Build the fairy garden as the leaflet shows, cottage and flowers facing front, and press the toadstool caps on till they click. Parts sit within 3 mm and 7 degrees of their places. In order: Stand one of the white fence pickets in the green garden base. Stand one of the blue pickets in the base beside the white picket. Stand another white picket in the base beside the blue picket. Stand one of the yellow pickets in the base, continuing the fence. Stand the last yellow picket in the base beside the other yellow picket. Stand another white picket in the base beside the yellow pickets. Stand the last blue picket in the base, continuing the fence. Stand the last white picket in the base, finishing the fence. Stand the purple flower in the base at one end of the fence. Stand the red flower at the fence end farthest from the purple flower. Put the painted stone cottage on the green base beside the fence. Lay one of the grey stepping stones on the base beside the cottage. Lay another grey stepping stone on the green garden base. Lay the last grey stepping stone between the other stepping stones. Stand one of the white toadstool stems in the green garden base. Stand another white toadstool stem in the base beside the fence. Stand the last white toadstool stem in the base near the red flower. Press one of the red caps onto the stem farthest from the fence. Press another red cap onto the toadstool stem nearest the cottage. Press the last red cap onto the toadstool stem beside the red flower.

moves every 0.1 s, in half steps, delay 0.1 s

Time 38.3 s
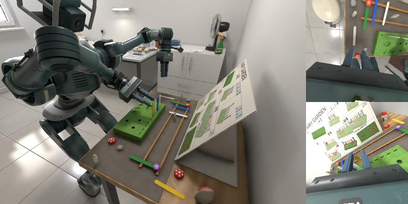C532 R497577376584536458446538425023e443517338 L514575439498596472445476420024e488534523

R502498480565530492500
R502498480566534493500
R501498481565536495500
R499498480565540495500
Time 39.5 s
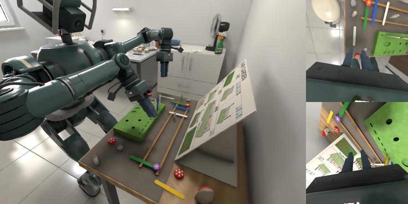C532 R499580352552581473457552573023e428540308 L514575439498596472445476420024e488534523

R510530399544560504500
R510530397543564506500
R509532398539564508500
R508530403533564509500
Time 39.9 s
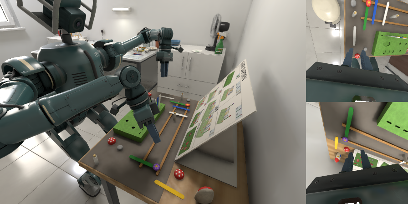C532 R502587330537591480496522597023e420547301 L514575439498596472445476420024e488534523

R507530407530562509500
R507528417526556509500
R505530430519548508500
R504524456511530505500
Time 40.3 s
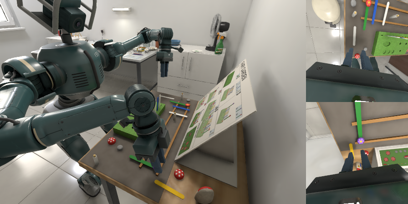C532 R503594311523597488539503592023e419552300 L514575439498596472445476420024e488534523

R502516480505514503500
R501508491
hold
R500500500
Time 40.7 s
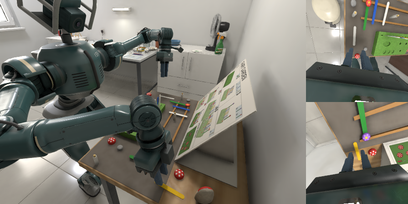C532 R504597306519598489548500588023e420553301 L514575439498596472445476420024e488534523

hold
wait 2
R500510500500502500500
R500522500
R498534499
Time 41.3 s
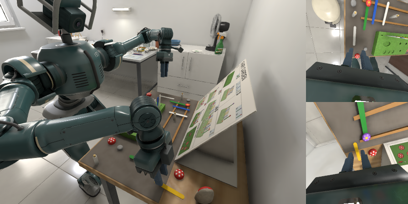C532 R504598306519598489549500587023e420553301 L514575439498596472445476420024e488534523

R498536499498502499500
R498530499
R500518500500500500500
R500508500
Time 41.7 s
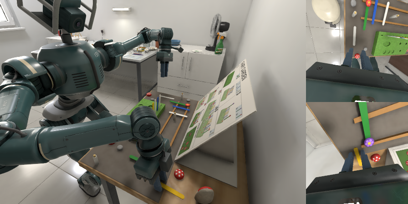C532 R503605306519597488549501587023e419556301 L514575439498596472445476420024e488534523

hold
R500504500500500500477
hold
hold
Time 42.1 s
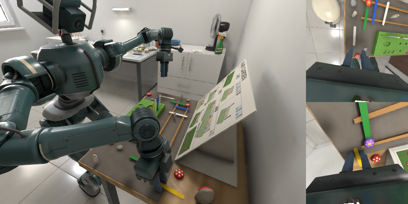C532 R503605306519597488549501587018e419557301 L514575439498596472445476420024e488534523

hold
hold
hold
R500494500
R502480501
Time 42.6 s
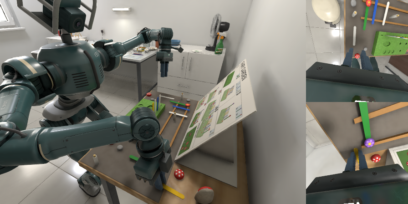C532 R503605306519597488549501587011e419557301 L514575439498596472445476420024e488534523

R502460504498494499500
R500450510495486497500
R499456522486468495500
R499466536479450492500
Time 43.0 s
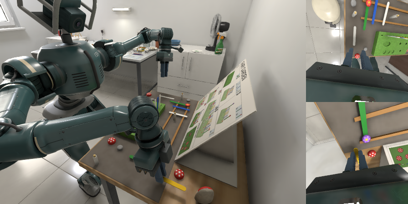C532 R504597308522597487542503591011e419554301 L514575439498596472445476420024e488534523

R500476544473438490500e480486491
R500484549467434491500e481486492
R498486550463432493500
R497486552460432494500
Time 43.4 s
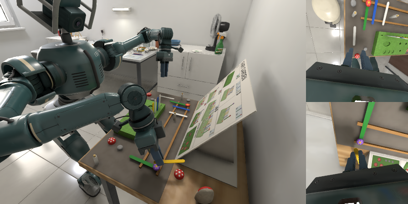C532 R503592317536591479498523597011e416551299 L514575439498596472445476420024e488534523

R498486550459436495500
R498486550456438496500
R499484553452438498500
R497486552451440500500
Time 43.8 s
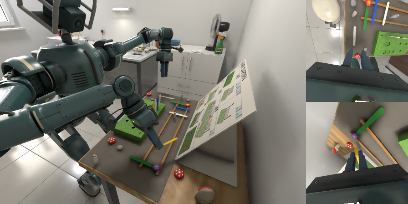C532 R503589329551581473456552573011e415549299 L514575439498596472445476420024e488534523

R496486554446440501500
R495484555443442501500e520468514
R495484555442446503500e526466519
R497486552439450503500
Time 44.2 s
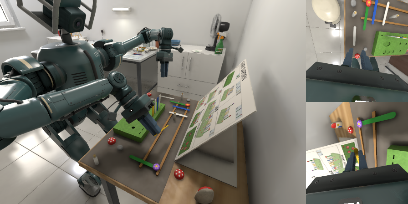C532 R502585340565569467434572521011e418544301 L514575439498596472445476420024e488534523

R497486552438454505500
R496484551437458506500
R495484553434458507500
R495484553434462507500
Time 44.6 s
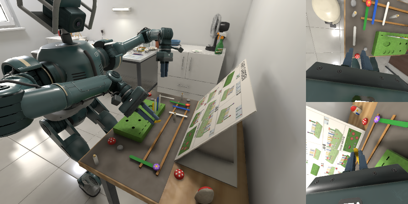C532 R501582352575554462434566463011e425537306 L514575439498596472445476420024e488534523

R494484550433466509500
R493486551430468509500
R493488551430472509500
R492490553433476509500e545450581
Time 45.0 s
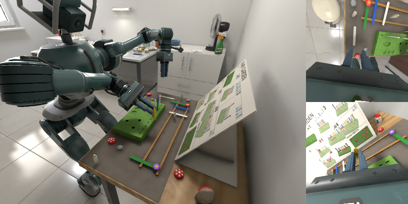C532 R499578363583537459447531421011e435528318 L514575439498596472445476420024e488534523

R489496546449482506500e536452580
R486504534469490505500e525462569
R488508521486496502500e516474550
R491510513e508486530
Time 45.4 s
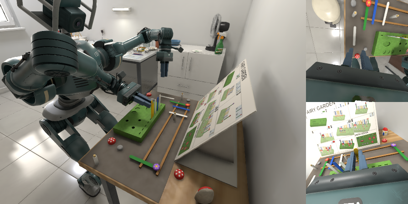C532 R497578372587526458457501410011e443519334 L514575439498596472445476420024e488534523

hold
hold
R500500500
hold
hold
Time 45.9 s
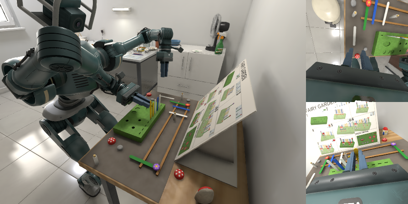C532 R496579373587526458457501410011e444517338 L514575439498596472445476420024e488534523

R500502500
R500504500
R500504500
R500504500
R500506500
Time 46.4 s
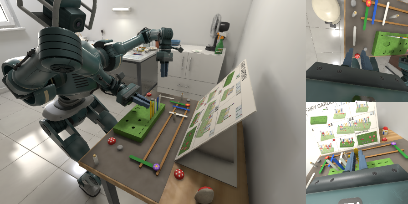C532 R496580373587526458457501410011e444517338 L514575439498596472445476420024e488534523

R500508500
R500510500
R500510500
R500510500
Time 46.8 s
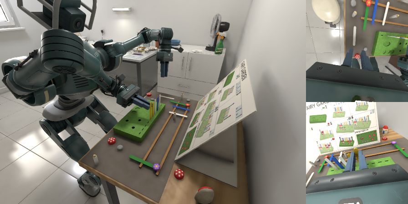C532 R496581373587526458457501410011e445518339 L514575439498596472445476420024e488534523

R500510500
R500512500
R500512500
R500510500
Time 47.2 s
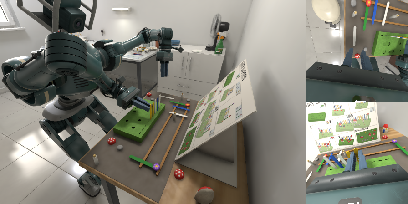C532 R496584373587526458457501410011e446520339 L514575439498596472445476420024e488534523

R500506500500500500510
R500502500500500500505
hold
hold
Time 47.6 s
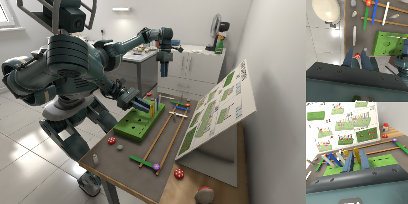C532 R496585373587526458456501410016e447521340 L514575439498596472445476420024e488534523

hold
hold
hold
R497498500e500492507 L506512495507498505500
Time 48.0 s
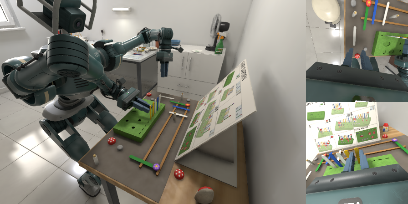C532 R496585373587526458457501410016e447521340 L514575439498596472445476420024e488534523

R494496501e498484513 L515528486516494512500
R492492504e496478517 L527550475529492518500
R489486502e490476510 L538566468540488523500
R486474495504500505500e476468488 L539570466543488523500
